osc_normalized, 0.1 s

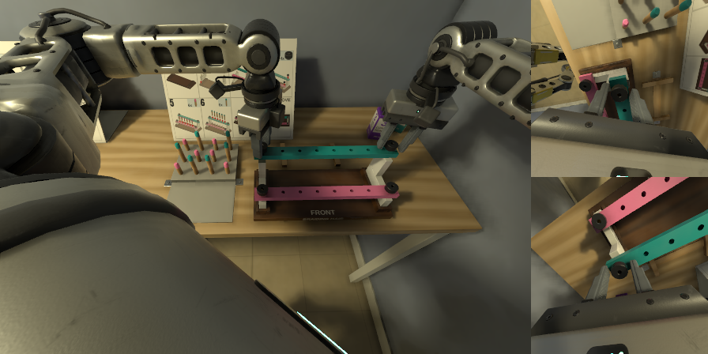R 562 16 157, 1 0 -100, -38 92 0, 38. L 371 260 156, 0 0 -100, 97 23 0, 38. Base. Head 37 53. Camera 100 45 490, 49 37 -79, 60 -80 0

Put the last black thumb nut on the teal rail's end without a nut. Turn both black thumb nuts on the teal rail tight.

[0.002, -0.002, 0.001, -0.001, -0.001, -0.034, 1.00, 0.000, 0.000, 0.000, 0.000, 0.000, -0.034, 1.00, 0.000, 0.000, 0.000, 0.000, 0.000]
